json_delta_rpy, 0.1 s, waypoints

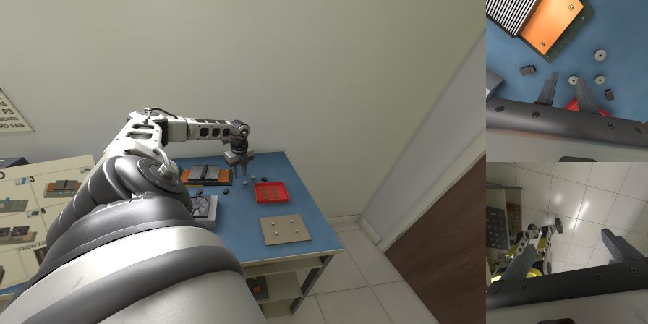R 280 -356 1143, 0 0 -100, 0 -100 0, 110. L 370 540 907, 0 0 -100, 100 -3 0, 32. Base. Head 57 36. Camera 88 74 1362, 44 68 -58, 84 -54 0

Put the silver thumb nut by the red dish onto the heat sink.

{"right": {"position": {"x": -0.6, "y": -0.2, "z": -0.7}}, "left": {"position": {"x": 9.7, "y": -11.2, "z": -8.7}, "rotation": {"roll": 0.0, "pitch": 0.0, "yaw": 3.0}}, "base": {"forward": -0.5, "left": -0.1, "turn_left": 0.0}, "head": {"pan": -0.2, "tilt": 0.0}}
